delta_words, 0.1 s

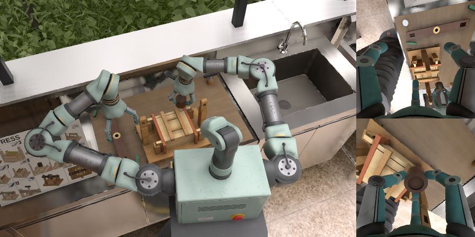R 16 1152 911, -11 99 9, 88 5 47, 45, tips 0 -30 146, 27 15 146, -27 15 146. L -233 1046 704, 0 100 0, -65 0 76, 127, tips 0 72 146, 62 -36 147, -62 -36 147. Base. Camera 1352, 0 82 57, 100 0 0

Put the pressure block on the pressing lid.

R left 24 up 4 near 68 ccw 9 close 15t500509497i489492496m512493496 L right 0 open 1t500500500i500500500m499500500 B500500500
